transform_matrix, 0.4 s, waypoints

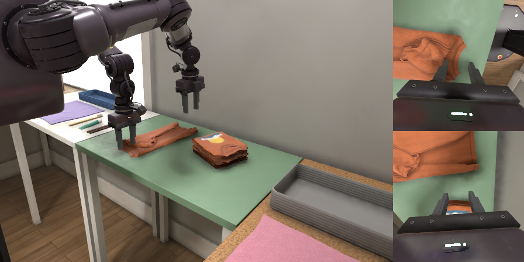R 636 -87 142, 7 0 -100, 99 -10 7, 46. L 394 17 41, 0 0 -100, -100 0 0, 46. Base. Camera -192 -777 482, 72 58 -38, 63 -78 2
right matrix: 0.098 0.993 0.069 0.636 0.995 -0.099 0.003 -0.087 0.010 0.068 -0.998 0.142; gripper: 0.046
left matrix: -0.002 -1.000 -0.001 0.394 -1.000 0.002 0.002 0.017 -0.002 0.001 -1.000 0.041; gripper: 0.046
base: 0.000 0.000 0.000

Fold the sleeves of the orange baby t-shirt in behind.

left matrix: 0.001 -1.000 -0.001 0.389 -1.000 -0.001 0.003 0.021 -0.003 0.001 -1.000 0.014
